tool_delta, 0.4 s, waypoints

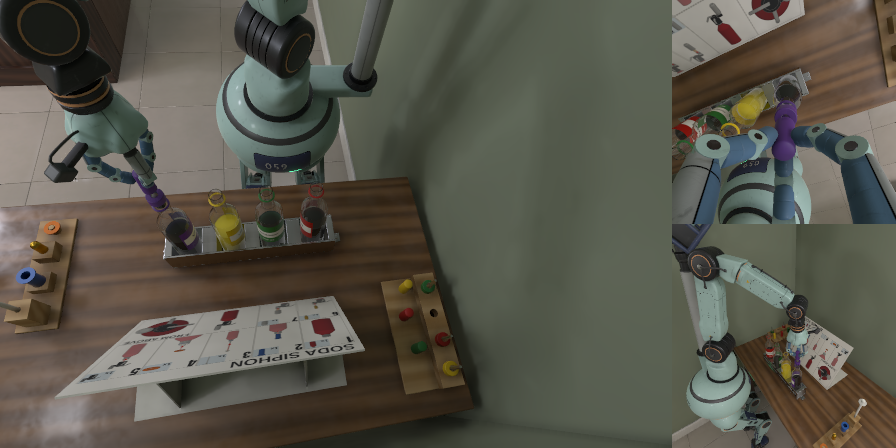R -260 486 314, 3 100 -6, -73 6 68, 14, tips 0 -15 145, 13 8 146, -13 7 146. Base. Camera 811, 9 89 44, 99 -10 0

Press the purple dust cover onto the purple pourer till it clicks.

R500502525500500500512t500528481i466481471m536479468 B500500500
